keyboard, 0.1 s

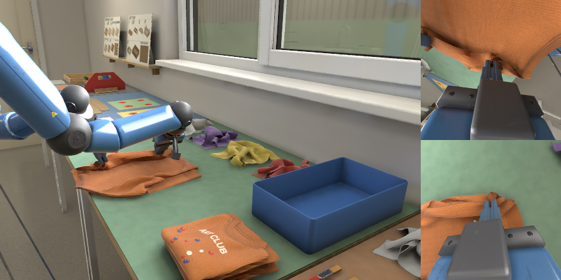R -173 392 1073, -39 70 60, 84 1 54, 4. L -335 383 967, 12 91 39, -83 31 -47, 4. Base. Camera 1209, 0 32 95, 100 0 0

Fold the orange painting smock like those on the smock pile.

R> f1 x3 L> x1
